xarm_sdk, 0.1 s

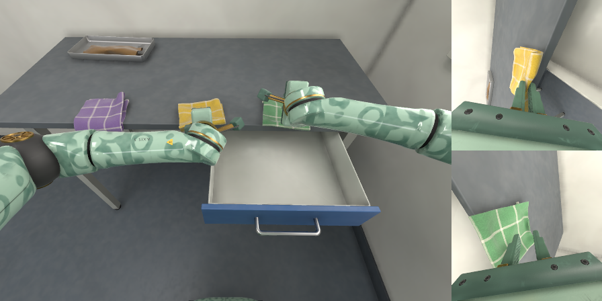R 657 -186 927, 82 -9 -57, 57 -5 82, 26. L 592 65 902, 84 10 -53, -52 -6 -85, 8. Base. Head 0 52. Camera 158 0 1325, 62 0 -79, 0 -100 0
right.set_servo_cartesian([656.6, -186.2, 927.1, 124.8, 0.4, 83.9])
right.set_gripper_position(202)
left.set_servo_cartesian([592.0, 64.9, 901.5, -121.9, 0.0, -83.0])
left.set_gripper_position(62)
base.move(0.0, 0.0, 0.0)
head.move(-0.1, 52.0)

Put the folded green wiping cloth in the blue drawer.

right.set_servo_cartesian([620.3, -186.0, 923.2, 117.3, 0.6, 83.4])
right.set_gripper_position(318)
left.set_servo_cartesian([592.1, 65.1, 901.4, -121.9, 0.0, -83.0])
left.set_gripper_position(0)
base.move(-0.1, -0.1, 0.0)
head.move(0.0, 52.0)
